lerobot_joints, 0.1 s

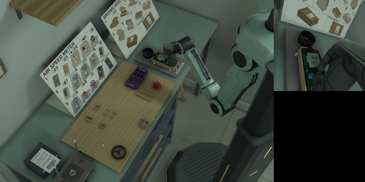R joints -5 1 119 -7 -84 9, 563 33 827, -1 -1 -100, 99 -11 0, 0, tips 22 42 129, 25 68 131, 8 53 80, -13 50 72. Torso joints 612. Base. Camera -491 780 2288, 52 -27 -81, -47 -88 -1
{"j1.pos": -4.8, "j2.pos": 1.2, "j3.pos": 118.5, "j4.pos": -7.2, "j5.pos": -83.6, "j6.pos": 9.3, "grip.pos": 0, "thumb_x.pos": 22.2, "thumb_y.pos": 41.8, "thumb_z.pos": 129.3, "index_x.pos": 24.6, "index_y.pos": 67.5, "index_z.pos": 131.4, "middle_x.pos": 8.4, "middle_y.pos": 53.1, "middle_z.pos": 79.9, "ring_x.pos": -13.3, "ring_y.pos": 50.2, "ring_z.pos": 71.5, "t1.pos": 612.4, "forward.pos": 0.0, "left.pos": 0.0, "turn_left.pos": 0.0}

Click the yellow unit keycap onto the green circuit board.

{"j1.pos": -4.8, "j2.pos": 1.1, "j3.pos": 118.5, "j4.pos": -7.2, "j5.pos": -83.5, "j6.pos": 9.3, "grip.pos": 2, "thumb_x.pos": 22.2, "thumb_y.pos": 39.6, "thumb_z.pos": 129.3, "index_x.pos": 24.6, "index_y.pos": 70.7, "index_z.pos": 131.3, "middle_x.pos": 8.4, "middle_y.pos": 53.1, "middle_z.pos": 80.9, "ring_x.pos": -13.2, "ring_y.pos": 49.3, "ring_z.pos": 72.2, "t1.pos": 612.4, "forward.pos": 0.0, "left.pos": 0.0, "turn_left.pos": 0.0}
